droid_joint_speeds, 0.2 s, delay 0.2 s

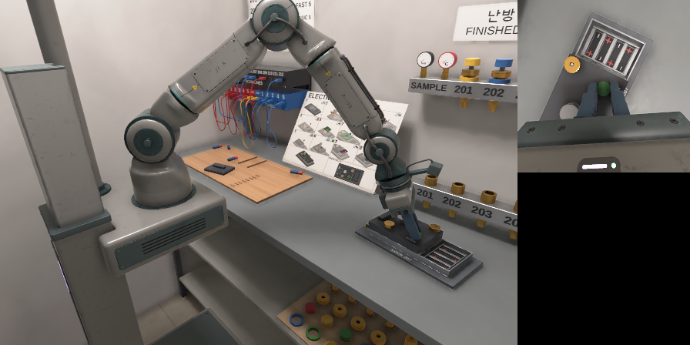R joints 35 47 -18 99 22 12 1, 460 -478 64, 18 -38 -91, -91 -41 -1, 19. Torso joints 544. Base. Camera -220 -750 511, 57 72 -40, 77 -64 -5

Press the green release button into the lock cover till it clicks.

[-0.01, -0.01, -0.01, 0.00, 0.00, 0.01, 0.00, 0.73, 0.000, 0.000, 0.000, 0.00]
